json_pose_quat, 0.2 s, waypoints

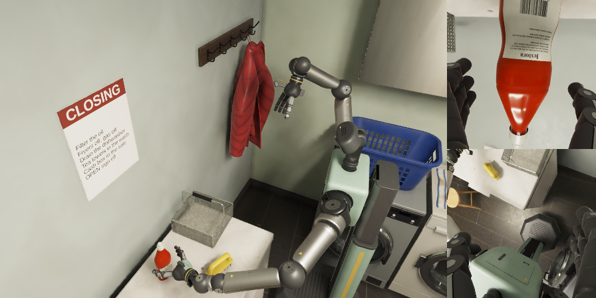R 404 -60 1489, 18 39 -90, 39 -87 -30, 126, tips 0 -75 145, 23 74 147, 0 74 147, -23 74 147. L 731 586 983, 91 -31 -29, 32 95 -1, 120, tips 0 70 145, 23 -68 147, 0 -68 147, -23 -68 147. Camera 188 1278 2244, 29 -75 -59, -93 -37 1
{"right": {"position": [0.404, -0.060, 1.489], "rotation": [0.182, -0.959, -0.178, -0.127], "gripper": 0.126, "thumb": [0.000, -0.075, 0.145], "index": [0.023, 0.074, 0.147], "middle": [0.000, 0.074, 0.147], "ring": [-0.023, 0.074, 0.147]}, "left": {"position": [0.731, 0.586, 0.983], "rotation": [0.586, 0.127, 0.794, -0.101], "gripper": 0.120, "thumb": [0.000, 0.070, 0.145], "index": [0.023, -0.068, 0.147], "middle": [0.000, -0.068, 0.147], "ring": [-0.023, -0.068, 0.147]}}

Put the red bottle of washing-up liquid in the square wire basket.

{"right": {"position": [0.403, -0.060, 1.489], "rotation": [0.183, -0.958, -0.179, -0.127]}, "left": {"position": [0.747, 0.580, 0.978], "rotation": [0.586, 0.127, 0.794, -0.100], "gripper": 0.114, "thumb": [0.000, 0.067, 0.145], "index": [0.023, -0.064, 0.147], "middle": [0.000, -0.064, 0.147], "ring": [-0.023, -0.064, 0.147]}}
